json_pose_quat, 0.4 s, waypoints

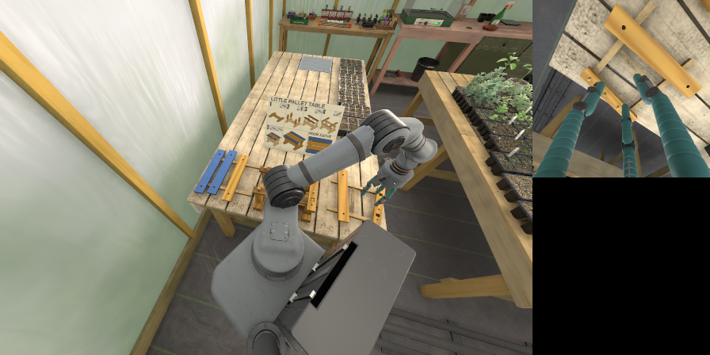R -71 -517 120, 0 1 -100, 93 36 1, 65. Base. Camera -9 117 834, 41 -42 -81, -72 -70 0
{"arm": {"position": [-0.071, -0.517, 0.120], "rotation": [0.003, -0.567, -0.824, -0.005], "gripper": 0.065}, "base": [0.000, 0.000, 0.000]}

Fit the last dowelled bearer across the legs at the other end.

{"arm": {"position": [-0.135, -0.572, 0.070], "rotation": [0.003, -0.593, -0.805, 0.004]}}
